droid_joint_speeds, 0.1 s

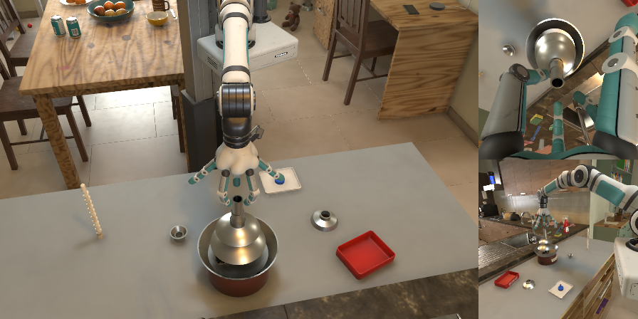R joints 31 53 51 0 70 -2, 689 -373 334, 8 -4 -100, 87 -48 9, 58, tips 0 -37 147, 110 -36 132, 22 30 146, -21 30 147, -110 -36 132. Torso joints 839. Base. Camera 1313 -745 1096, -64 38 -67, 52 85 0

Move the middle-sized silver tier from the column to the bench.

[0.00, 0.07, 0.16, 0.00, -0.23, 0.00, 0.64, 0.000, 0.000, 0.000, 0.000, 0.000, 0.000, 0.000, 0.000, 0.000, 0.000, 0.000, 0.000, 0.000, 0.000, 0.000, 0.000, 0.000, 0.000, 0.00]
